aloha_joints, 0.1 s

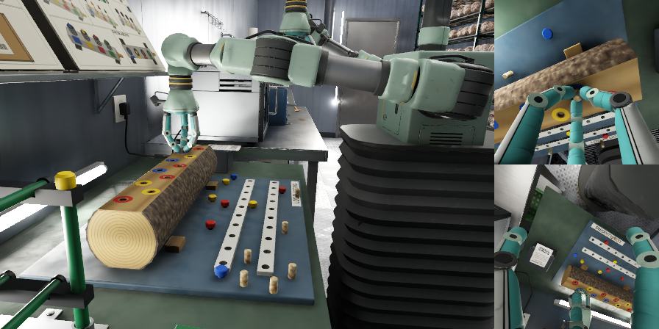R joints 119 31 -72 109 -110 142 123, 362 -125 338, 0 0 -100, 0 100 0, 142, tips 0 -82 147, 71 41 147, -71 41 147. L joints 99 3 -96 40 -117 113 -83, 648 58 130, 0 0 -100, 11 -99 0, 10, tips 0 14 146, 11 -5 147, -11 -7 146. Torso joints 324. Base. Camera 392 957 331, 9 -96 -26, -100 -10 2
[1.724, 0.045, -1.684, 0.697, -2.042, 1.974, -1.457, 0.07, 0.000, 0.014, 0.146, 0.011, -0.005, 0.147, -0.011, -0.007, 0.146, 2.072, 0.537, -1.260, 1.894, -1.919, 2.485, 2.141, 1.00, 0.000, -0.082, 0.147, 0.071, 0.041, 0.147, -0.071, 0.041, 0.147, 0.324, 0.000, 0.000, 0.000]

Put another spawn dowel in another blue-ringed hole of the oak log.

[1.737, 0.047, -1.688, 0.701, -2.038, 1.986, -1.479, 0.11, 0.000, 0.017, 0.146, 0.014, -0.007, 0.147, -0.015, -0.009, 0.146, 2.072, 0.537, -1.260, 1.894, -1.919, 2.485, 2.141, 1.00, 0.000, -0.082, 0.147, 0.071, 0.041, 0.147, -0.071, 0.041, 0.147, 0.324, 0.000, 0.000, 0.000]
